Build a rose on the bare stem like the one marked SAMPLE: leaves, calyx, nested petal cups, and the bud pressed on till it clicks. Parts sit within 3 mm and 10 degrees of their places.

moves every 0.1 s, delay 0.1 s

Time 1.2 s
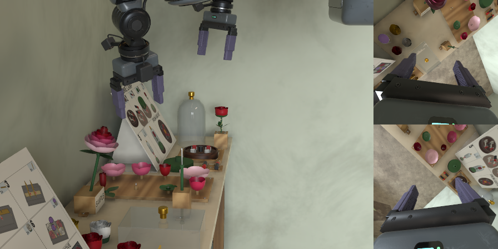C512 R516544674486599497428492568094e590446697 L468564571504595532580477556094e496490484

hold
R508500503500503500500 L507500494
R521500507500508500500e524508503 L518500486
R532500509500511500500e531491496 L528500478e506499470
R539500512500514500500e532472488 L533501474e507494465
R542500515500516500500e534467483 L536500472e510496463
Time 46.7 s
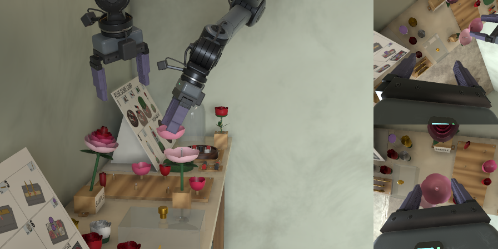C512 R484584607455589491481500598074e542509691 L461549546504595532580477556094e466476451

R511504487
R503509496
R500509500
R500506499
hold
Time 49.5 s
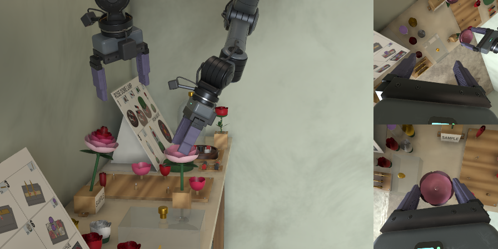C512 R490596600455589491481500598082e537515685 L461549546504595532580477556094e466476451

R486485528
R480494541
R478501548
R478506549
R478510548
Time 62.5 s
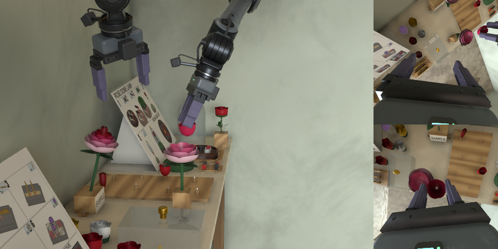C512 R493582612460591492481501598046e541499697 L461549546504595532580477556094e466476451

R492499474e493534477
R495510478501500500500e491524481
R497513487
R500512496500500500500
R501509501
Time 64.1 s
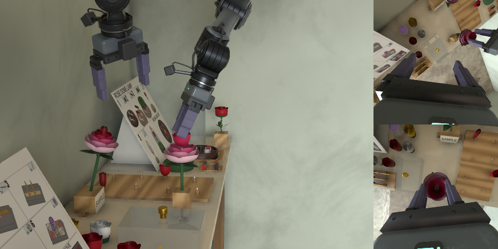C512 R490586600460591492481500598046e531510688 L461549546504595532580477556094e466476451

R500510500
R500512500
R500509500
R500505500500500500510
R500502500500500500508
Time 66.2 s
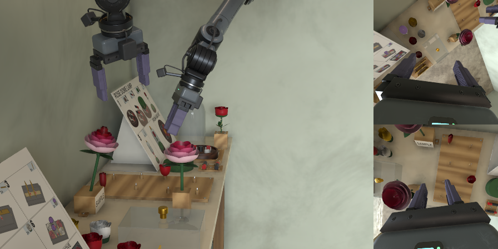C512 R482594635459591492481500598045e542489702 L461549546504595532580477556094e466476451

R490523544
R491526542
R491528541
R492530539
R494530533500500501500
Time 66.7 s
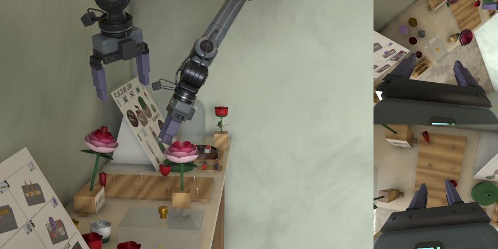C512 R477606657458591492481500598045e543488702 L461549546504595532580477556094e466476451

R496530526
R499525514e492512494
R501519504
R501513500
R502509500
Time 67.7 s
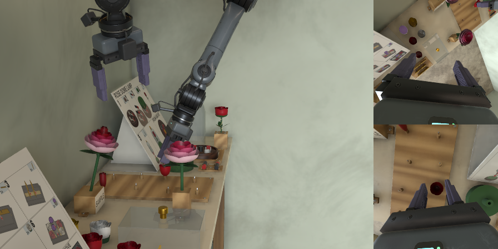C512 R476624668458590492481500598045e540497698 L461549546504595532580477556094e466476451

hold
R499503500
R499506499
R499507499
R500507500
R500506500
hold
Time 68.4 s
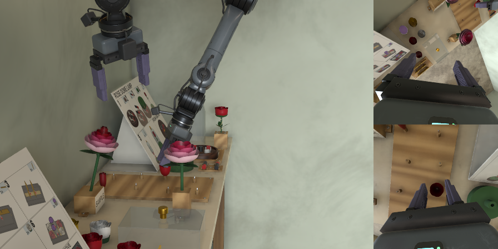C512 R476626668458590492481500598045e539499697 L461549546504595532580477556094e466476451

R500501500
R500500500500500500486
hold
hold
hold
hold
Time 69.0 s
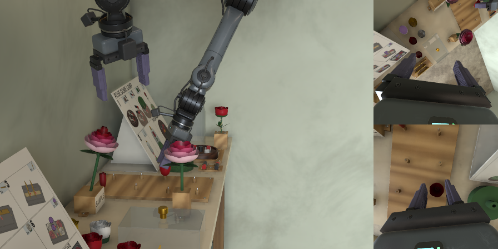C512 R476627668458590492481500598041e538500696 L461549546504595532580477556094e466476451

hold
hold
R500500500500500500495
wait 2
R500491499
R501480496
R502472486
R504467473
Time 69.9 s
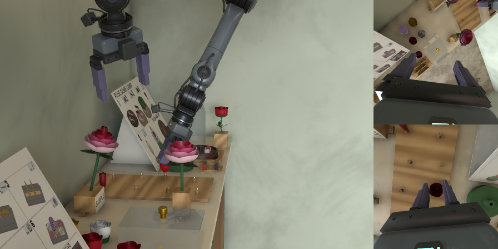C512 R476623667458590492481500598034e540497698 L461549546504595532580477556094e466476451

R506466464
R507467462
R506469461
R506470459
R507470459
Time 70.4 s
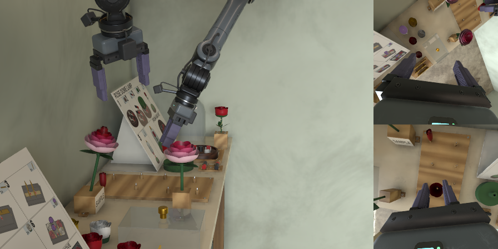C512 R479605649458590492481500598034e543490701 L461549546504595532580477556094e466476451

R507471459
R507472458
R507472457e487509495
R507473456
R508475456
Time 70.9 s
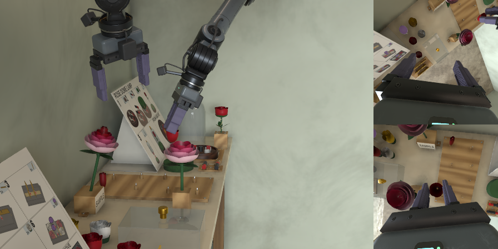C512 R483589626457590492481500598034e540492700 L461549546504595532580477556094e466476451

R509479454
R509485455
R508497465
R507508477
R506512488
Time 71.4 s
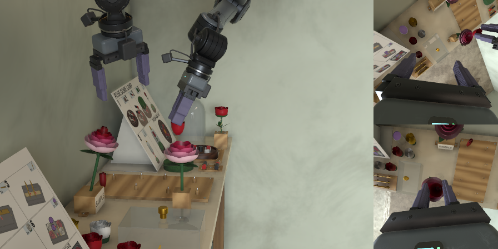C512 R487579602457590492481500598034e530506691 L461549545504595532580478556094e466476451

R502511496
R500508500
R501506501
R501504500
R500502500
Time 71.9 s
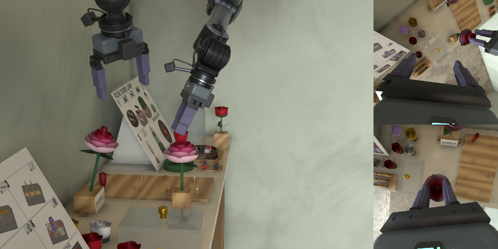C512 R489585600458590492481500598034e524506689 L461549546504595532580477556094e466476451

hold
hold
R500501500
R501503499
R501505499
R500506500
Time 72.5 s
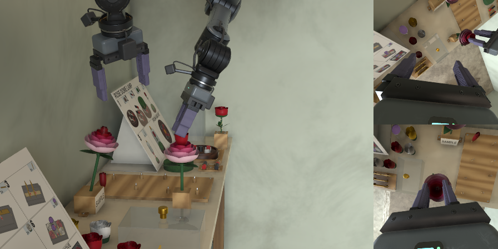C512 R489586599458590492481500598034e523506688 L461549546504595532580477556094e466476451

R500508500
R500509500
R500507500
R500505500500500500510
R500502500500500500508
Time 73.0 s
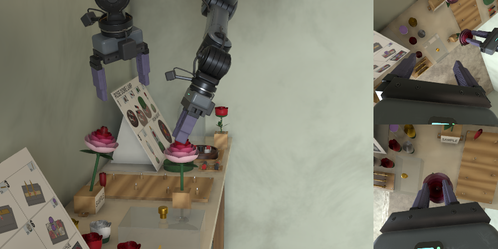C512 R489590599458590492481500598034e520506687 L461549546504595532580477556094e466476451

hold
hold
hold
hold
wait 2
R497491505
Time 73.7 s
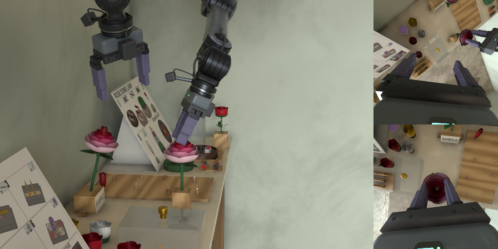C512 R489590599458590492481500598042e520506687 L461549546504595532580477556094e466476451

R491484512500501500487
R481489525
R472498535500501501500
R466506539500502501500
R464511536499502500500
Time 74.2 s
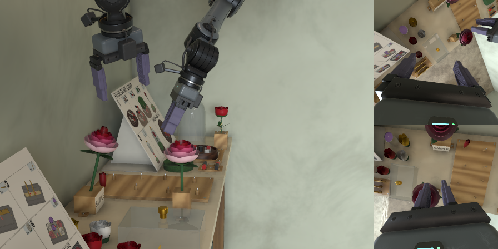C512 R480587611457590493483500599029e526501693 L461549546504595532580477556094e466476451

R464515532499502500500
R463517531500502501500
R463519530500502501500
R462521527500502501500
R462523525500503501500
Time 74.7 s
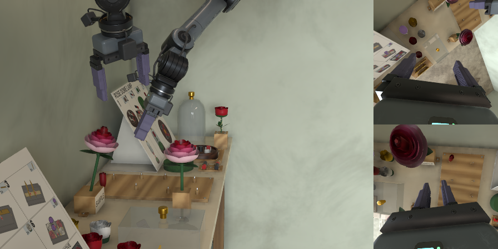C512 R459596629456589494487500599029e525497695 L461549546504595532580477556094e466476451

R461524523e483507489
R462526521500502501500e481509486
R462527519500502501500
R466527515
R471525511500501501500
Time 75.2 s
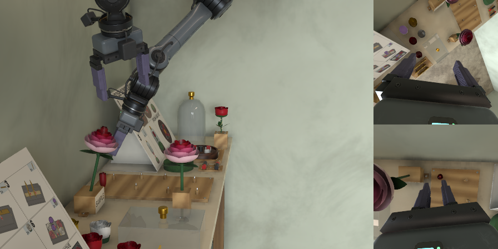C512 R438610641455589495491500600029e516502688 L461549546504595532580478556094e466475451

R483522506
R494518501
R500513500
R501508499
R501505500
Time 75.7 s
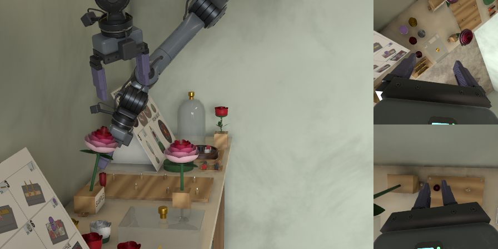C512 R432620643454589496491500600029e511508680 L461549546504595532580478556094e466475451

R501503499
R501502500
hold
hold
hold
R500504500
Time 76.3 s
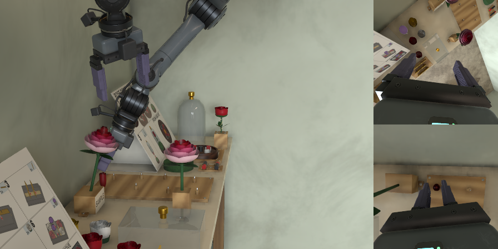C512 R432622643454589496491500600029e511509679 L461549546504595532580477556094e466475451

R500509500
R500511500
R500511500
R500508500
R500504500
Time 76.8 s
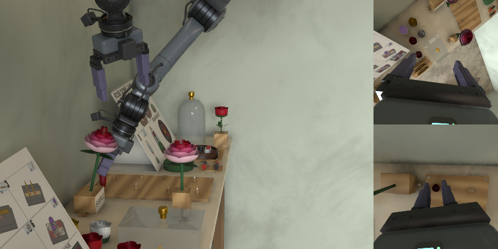C512 R432626643454589496491500600029e510511677 L461549546504595532580477556094e466475451

hold
hold
R500501500500501500471
hold
R500500500
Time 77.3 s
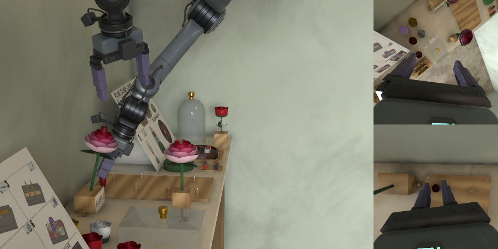C512 R432627643454589496492500600029e510512676 L461549546504595532580477556094e466475451

hold
hold
hold
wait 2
R501490499
R503479497
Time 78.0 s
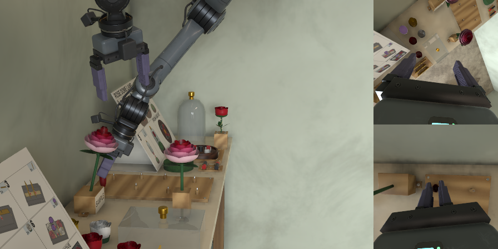C512 R432627643454589496492500600018e510512676 L461549546504595532580477556094e466475451

R512469492
R522462485
R528461479
R530463477
R532465475
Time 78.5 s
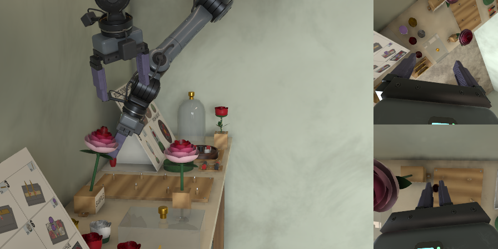C512 R442608635453588496492500600018e516504686 L461549546504595532580477556094e466475451

R534467475
R535469474
R535470473
R536472472e504496504
R537473472e502499502
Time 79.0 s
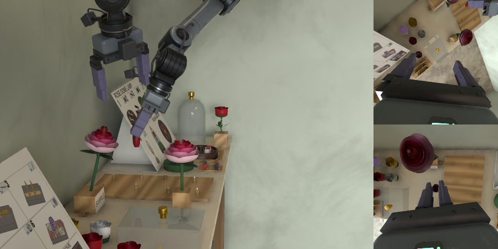C512 R461590621454588496492500600018e523499693 L461549546504595532580477556094e466475451

R539476472
R540479471
R540483469
R538487470
R530498477
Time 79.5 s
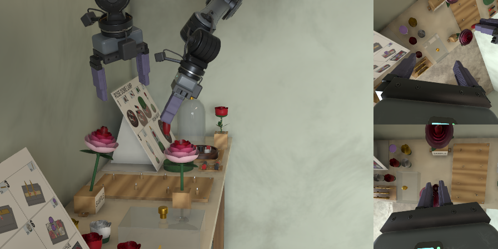C512 R483578605454589496492500600018e524502691 L461549546504595532580477556094e466476451

R519509485
R509513493
R505515498
R503514501
R501509502
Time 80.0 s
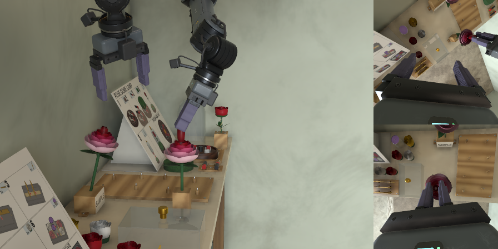C512 R490583599453588496492500600018e505498684 L461549546504595532580477556094e466476451

R501505502
R501503500
R500502499
hold
hold
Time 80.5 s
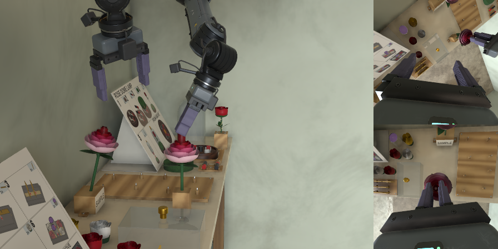C512 R490585600454589496492500600018e501496681 L461549546504595532580477556094e466476451

R500501501
R501502500
R500503500
R500505500e498500498
R500505500
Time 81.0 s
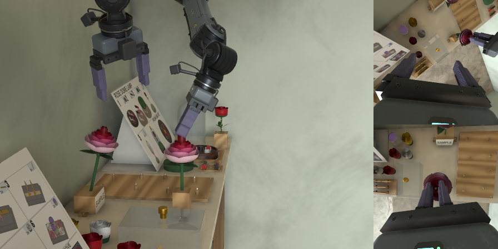C512 R491586600454589496492500600018e500496681 L461549546504595532580477556094e466476451

R501505500
R500503500500499500500
R500502500
hold
hold
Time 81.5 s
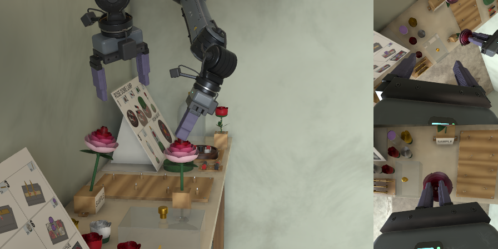C512 R491588600454589496492500600018e497495679 L461549546504595532580477556094e466475451

hold
R500502500
R500505500
R500506500
R501508501
R501508501
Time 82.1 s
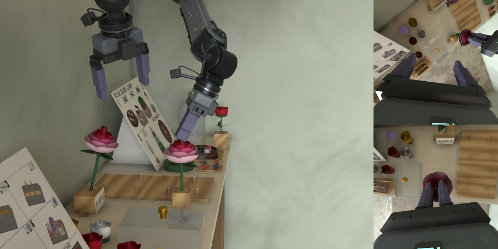C512 R491589600454588496492500600018e496495678 L461549546504595532580477556094e466475451

hold
R500504501
R500501501
R500497501
R500494501
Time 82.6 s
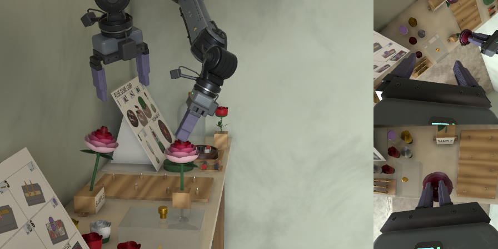C512 R491589600454589496492501600018e496495678 L461549546504595532580477556094e466476451

R500495501
hold
hold
R500500500501500500500
hold
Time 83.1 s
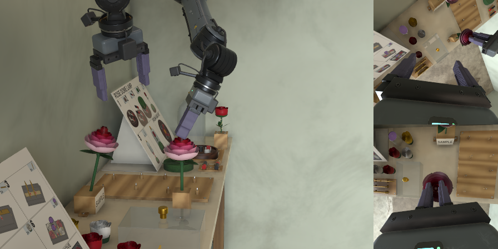C512 R490587600454589496491500600018e499495680 L461549546504595532580477556094e466475451

hold
hold
hold
R501503501
R500505501
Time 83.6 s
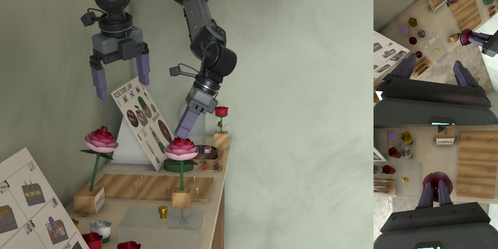C512 R491587600454589496492500600018e499496680 L461549546504595532580477556094e466475451

R500504501
R501502501500500500516
hold
hold
hold
